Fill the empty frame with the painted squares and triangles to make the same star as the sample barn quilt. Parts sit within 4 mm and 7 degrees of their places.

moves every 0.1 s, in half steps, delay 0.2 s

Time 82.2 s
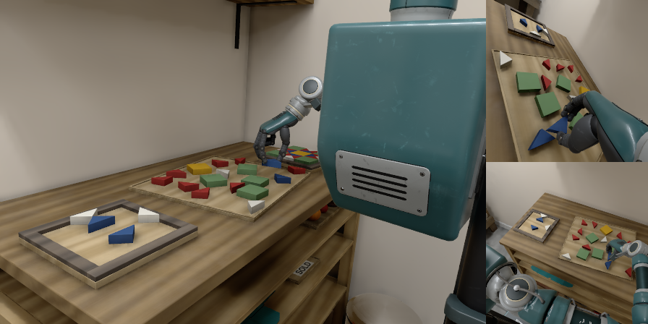C515 R523565502497600499401497488027t515525624i524567626m506566626r490541561l479540555e622508474

R413484395500506500500
R413488395500506500500
R413490395500508500500
R413492393500508502500
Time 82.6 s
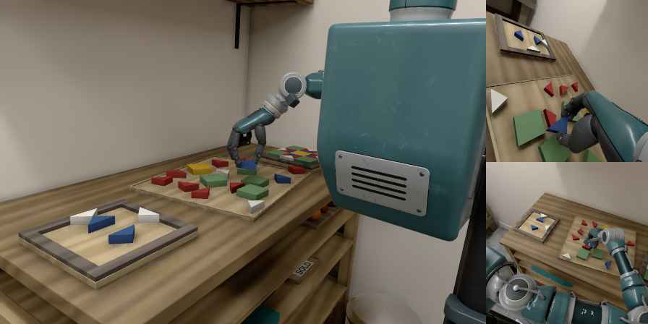C515 R504562480498600500400498492027t515525624i524567626m506566626r490541561l479540555e612508479

R413494393500508502500
R413496393500508500500
R413498393500508500500
R413504393498508502500
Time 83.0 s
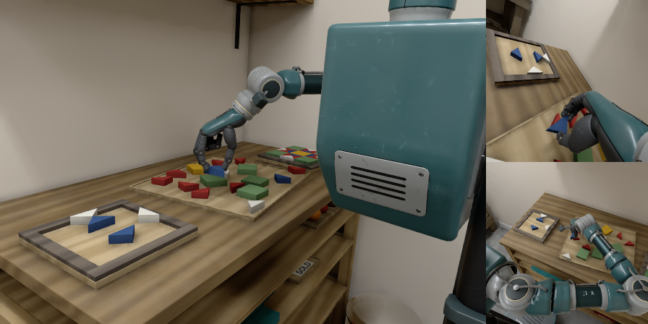C515 R483561455498600500400498498027t515525624i524567626m506566626r490541561l479540555e584509485

R413508395498508502500
R413512395500508500500
R417514398500508500500
R429520410500506502500e388454458
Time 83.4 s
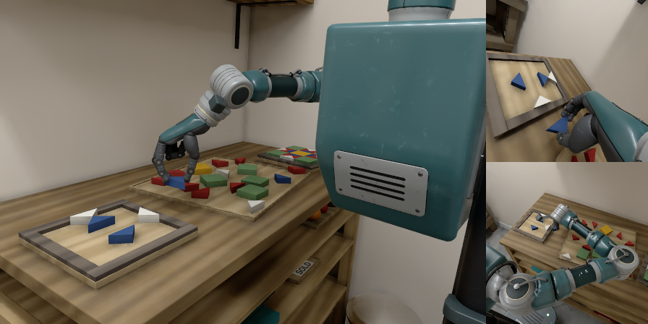C515 R466562435498600500400498503027t515525624i524567626m506566626r490541561l479540555e563512484

R446524429500504502500e414450462
R464522456
R479524473500502500500
R491514488
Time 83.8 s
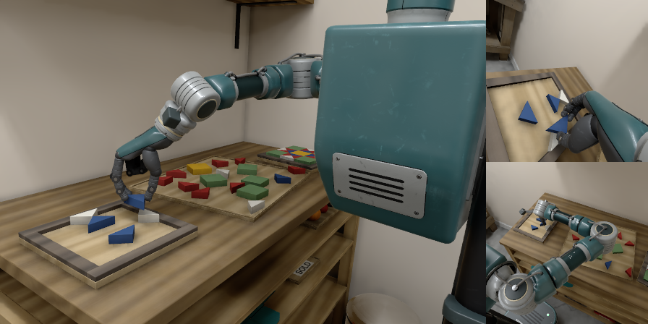C515 R451567418498600500400498507027t515525624i524567626m506566626r490541561l479540555e538507475

hold
hold
R500504498498500502500
R500508498
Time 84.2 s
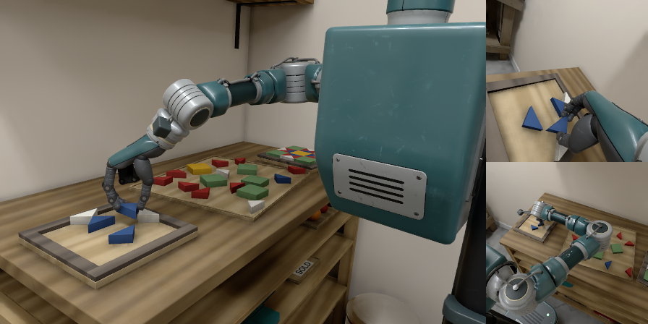C515 R449569416498600500400498508027t515525624i524567626m506566626r490541561l479540555e533510472

R500514500498500502500
R500518498
R500520498500502500500
R498518498
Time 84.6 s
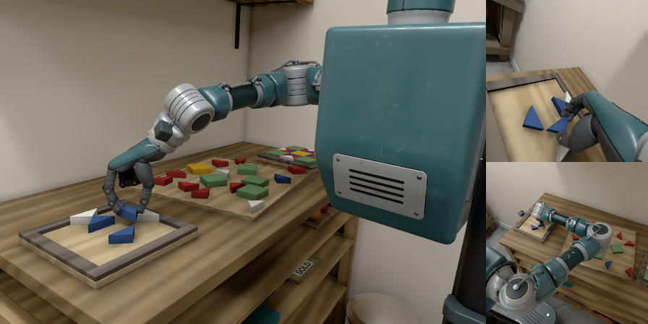C515 R449572416496600499400497508027t515525624i524567626m506566626r490541561l479540555e534512472

R498516500500502500500
R500514500500502500500
R500508498
hold
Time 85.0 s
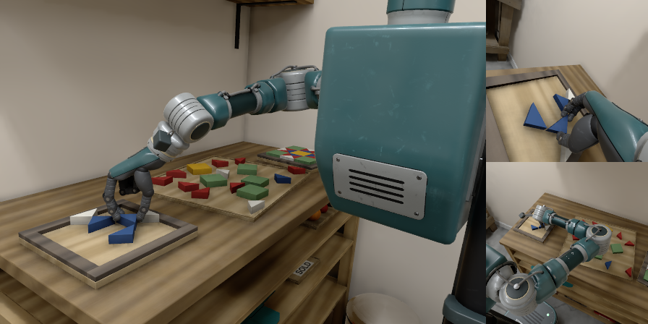C515 R449576417497600499401497510027t515525624i524567626m506566626r490541561l479540555e534515472

hold
Rt500506499i499497499m500499499
Rt500502499i500500499m500502499r500500502l500500501
Rt500498500i500504500m500506500r500498503l500498503
Rt500496500i500505500m500506500r500498503
Ri499505500m500506501r500499503l500499503
hold
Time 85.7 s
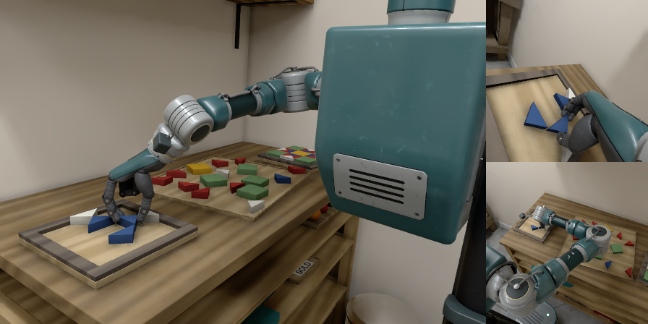C515 R449576417497600499401497510031t515524624i524570626m506569625r491540563l479539557e534515472

Ri500501500m500501500
hold
R500488498r500501501
R500470498
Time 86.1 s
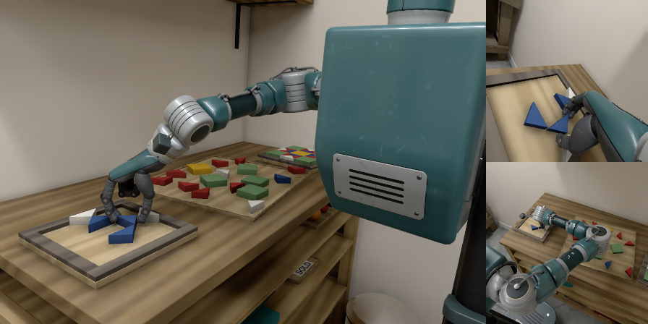C515 R449576417497600499401497510037t515521624i524573626m506573625r491540566l478539559e534515472

R506458502
R513456511500496500500
R531462528500490500500e541466524
R550468549500484500500
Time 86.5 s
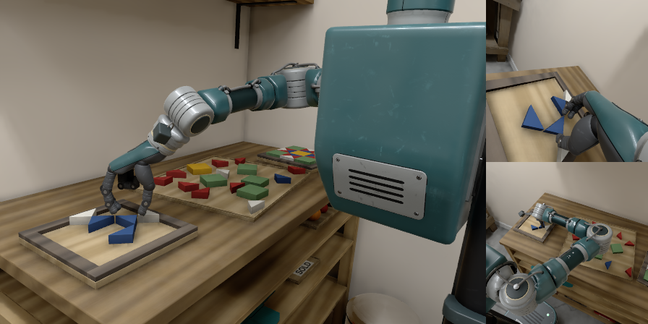C515 R450570417496600499401497509037t515521624i524573626m506573625r491540566l478539559e536511474

R567476568502478498500
R580484580502472498500
R586486585500470500500
R588490587500470500500
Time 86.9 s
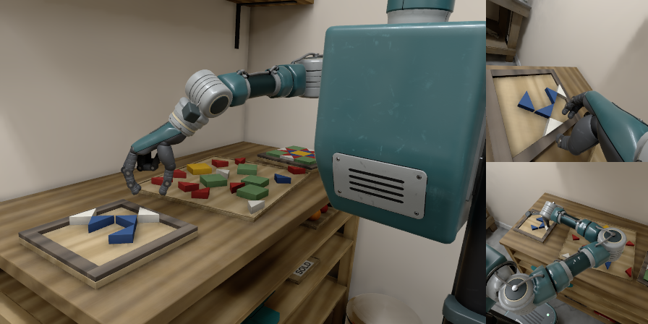C515 R459564427497600499400497499037t515521624i524573626m506573625r491540566l478539559e549506480

R588494585502470498500
R586496587502470498500
R586496587500470498500
R588500587500470498500
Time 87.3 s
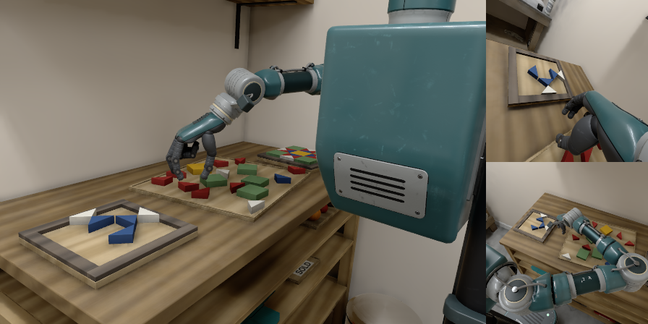C515 R479562446497600498403496477037t515521624i524573626m506573625r491540566l478539559e578505485

R588502585502470500500e587506484
R586504585502470500500e575502484
R586506585502470500500e559506483
R586510587500468498500e547508484
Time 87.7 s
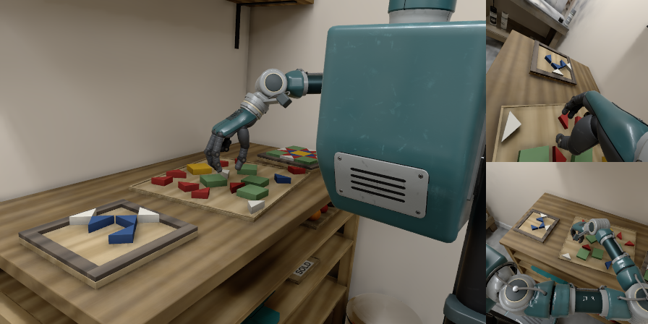C515 R500561468497600498411496454037t515521624i524573626m506573625r491540566l478539559e604507482

R586514587500468498500
R586520585500470500500
R578524576502474500500
R563526563502478498500
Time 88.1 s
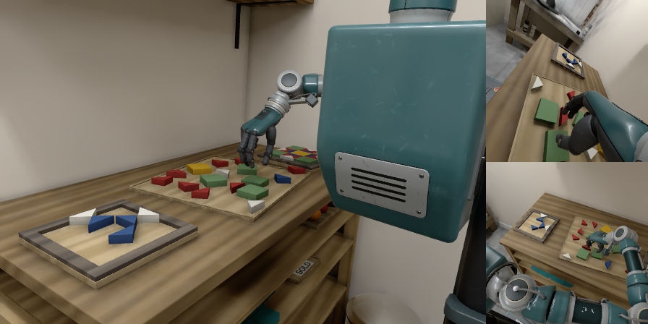C515 R517564485497600497422496438037t515521624i524573626m506573625r491540566l478539559e611509479

R546526544502482498500
R529524526502488498500
R513518513
R504508502500498500500
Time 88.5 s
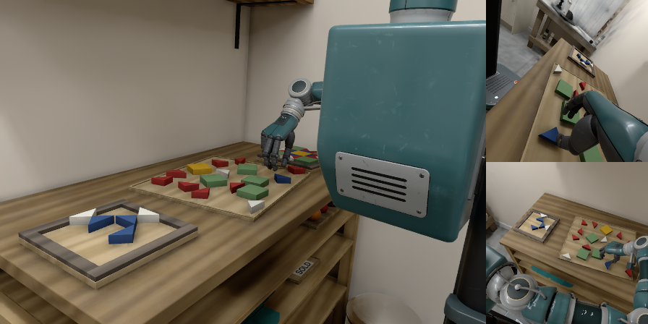C515 R531569499497600497433496425037t515521624i524573626m506573625r491540566l478539559e613511478

hold
hold
hold
R500498498
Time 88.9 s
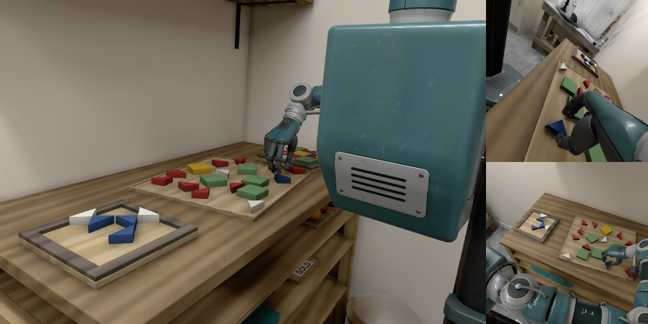C515 R533572501497600497435496424037t515521624i524573626m506573625r491540566l478539559e613511479

R500500498t500502500i500498500m500498500
R500506498t500504500i500497500r500500499
R500514498t500502500i500498500
R500518498
R500518496
R500514496
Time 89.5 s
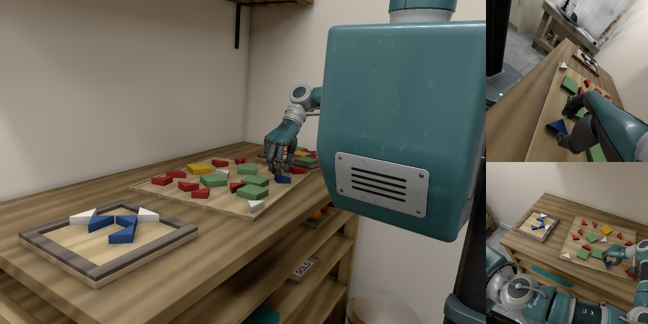C515 R533573501497600497435496424032t515524624i524571626m506571625r491540566l478539559e612512479

R500510496
hold
R500500498
hold
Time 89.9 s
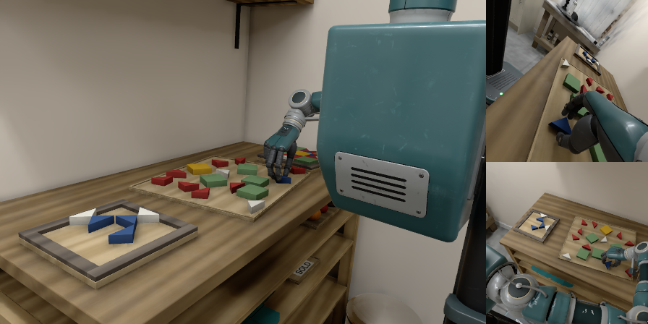C515 R533577501497600497435496424033t515523624i524571626m506571625r491540566l478539559e612513479

hold
Rt500502500i500496500m500498500
Rt500508500i500491500m500492500
Rt500511500i500487500m500488500
Rt500511500i500494500m500489500
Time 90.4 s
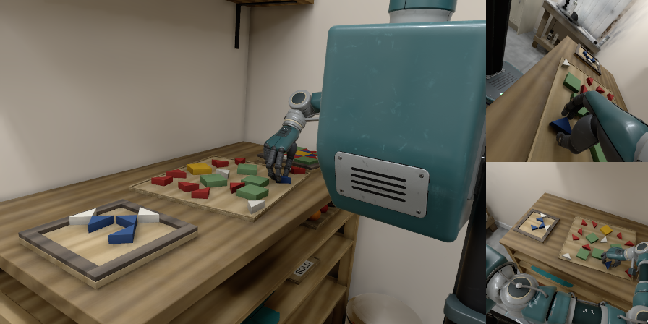C515 R533577501497600497435496424030t515524624i524569626m506570625r491540566l478539559e612513479

Rt500500499m500500499
Rt501504498i499497498m500500498r499500499l501500499
R500498498r499500497l501501498
R500486496i499498499l501500497
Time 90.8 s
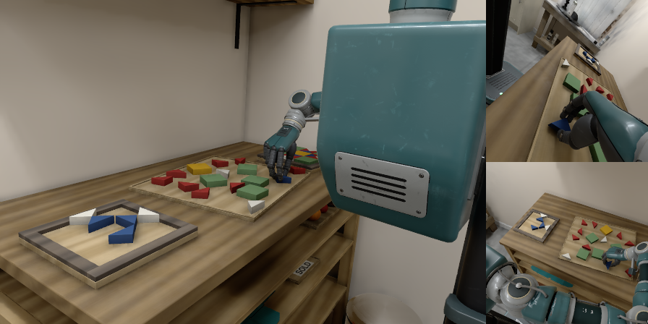C515 R533577501497600497435496424020t515528625i524562626m506564625r490540565l479539559e612513479

R498472494r500500497l500500498e502488500
R491462488r500501498l500501498
R479458475
R458462452
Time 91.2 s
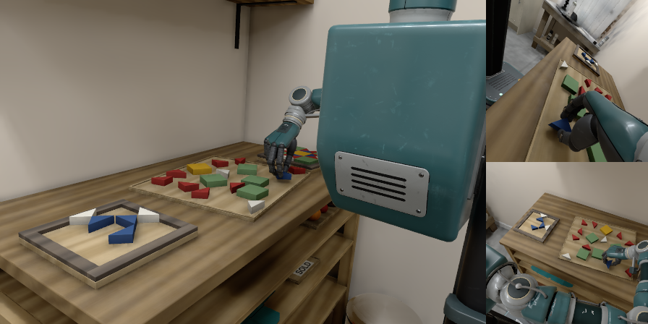C515 R532572500497600497435496424020t515529624i524562626m506564625r490541562l479539556e612511479

R439468431
R424474414500498498500
R417478406e457492516
R413482401500498500500e447490517
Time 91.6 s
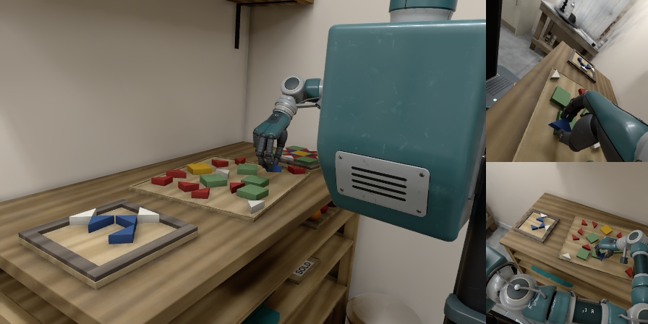C515 R522566490498600497436497424020t515529624i524562626m506564625r490541561l479540555e610510480

R413486401500498502500e437492517
R413488399500498502500
R413488399
R413492399500498502500
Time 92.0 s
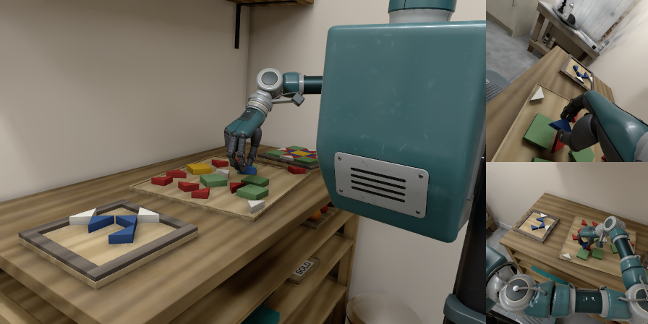C515 R503562469498600497437497422020t515529624i524562626m506564625r490541561l479540555e598508483

R413492401e402492505
R411494401500498500500e398488499
R411496399500498500500e392492490
R413500399500498502500e393496482
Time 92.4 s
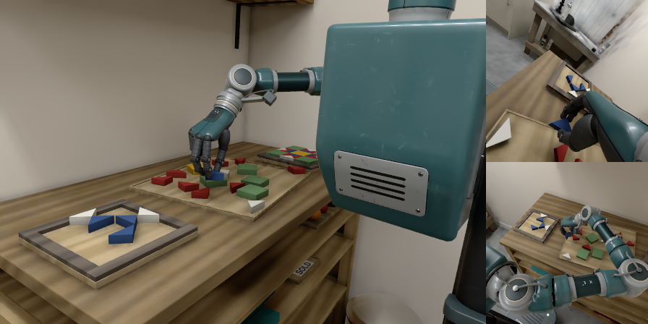C515 R484561448498600497438497422020t515529624i524562626m506564625r490541561l479540555e579507485

R413500401500498502500e389490472
R413504401
R413506399500498502500
R413510399500498502500e395504447
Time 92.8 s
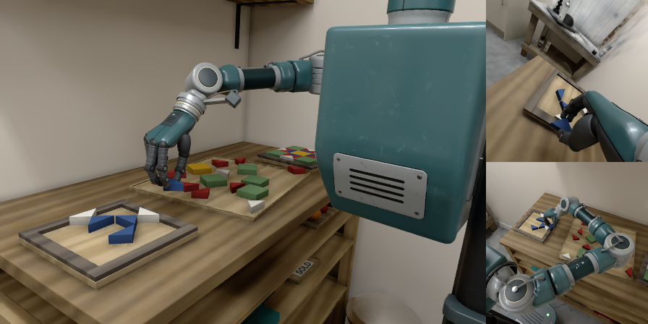C515 R464561427499600497439497421020t515529624i524562626m506564625r490541561l479540555e554505481

R417516404e395506437
R428520418502498502500
R443524435
R462524456
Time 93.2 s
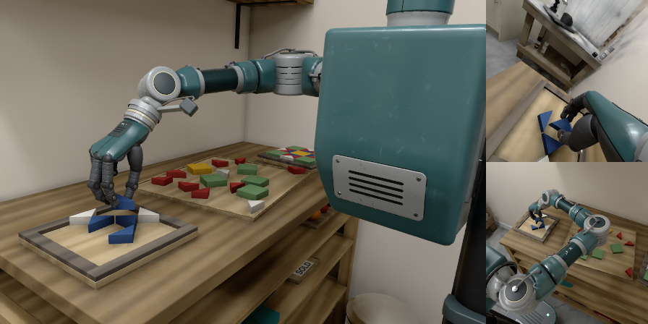C515 R445564406499600497440497420020t515529624i524562626m506564625r490541561l479540555e530505470

R477522473
R491512488
Rt499504499m500499500r500500499
hold
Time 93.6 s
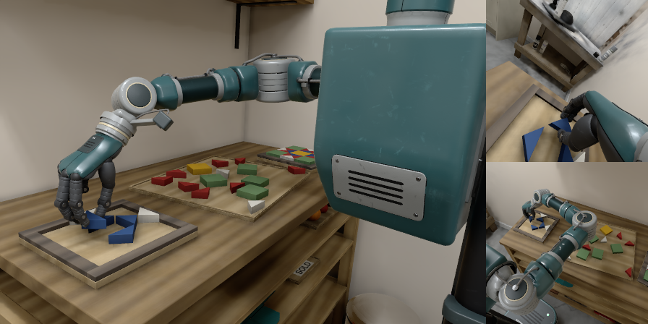C515 R437569398498600498441497419020t515529624i524562626m506564625r490541561l479540555e519509461

R502500500
hold
hold
R504504498498504500500
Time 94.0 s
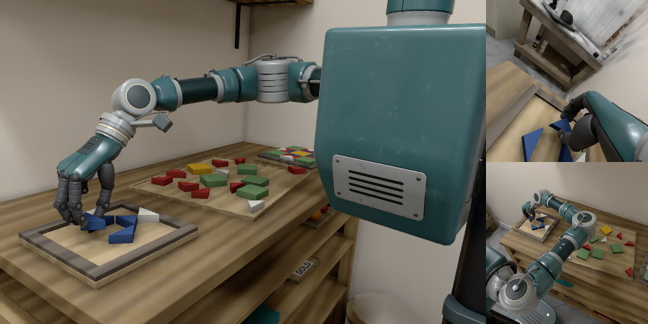C515 R437569398498600498441497419020t514529624i524562626m506565625r490541561l479540555e520509461

R504510496498506500500e502498506
R504516496498506500500t502504499i500497499
R500518496
R500522500500498500500
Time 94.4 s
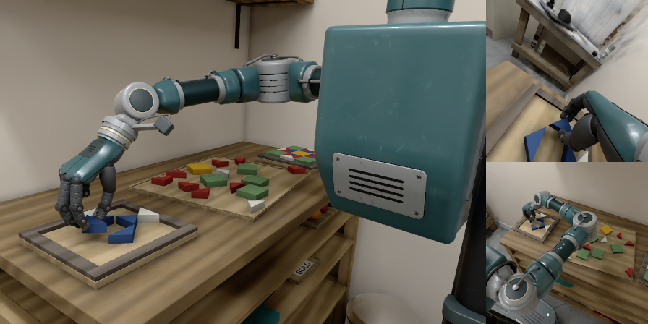C515 R438571398498600497438496421019t514529624i524562626m506565625r490541561l479540555e520509461

R500520500
R502516498
R502512496
hold
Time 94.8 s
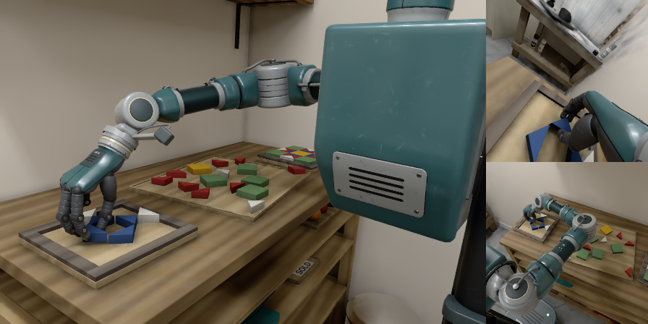C515 R438575398498600496439496421019t515529624i524562625m506565625r490541561l479540555e520512461

R500502498
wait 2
Rt500503500i499498500
Rt500501500i500499500m500499500
Rt500499500i500501500m500501500
Rt500499500m500502500
Rt500498500i500502500m500503500
Rt500497500i500503500m500503500
hold
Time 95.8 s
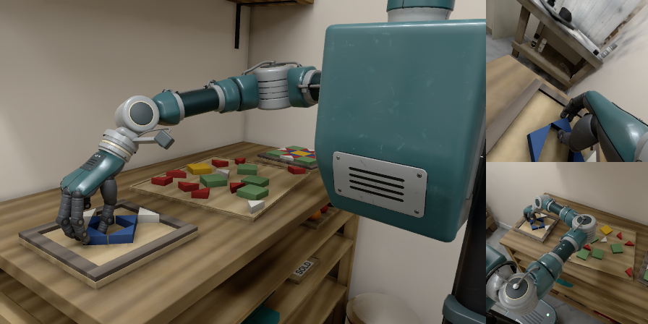C515 R438576398498600497439496421022t515528624i524564626m506566625r490541561l479540555e520513461

Rt500499500i500504500r500500502l500500502
Rr500499503l500499503
Ri499502500
R502496498r500500502l501499502
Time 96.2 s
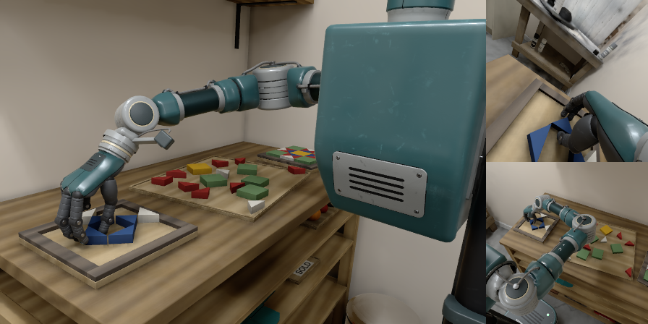C515 R438576398498600497439496421028t515525624i524567626m506568625r490541562l478540556e520513461

R502480498t500499500r500500502
R502462498r500500502
R510454503l500500501
R521456511502496500500e515474517
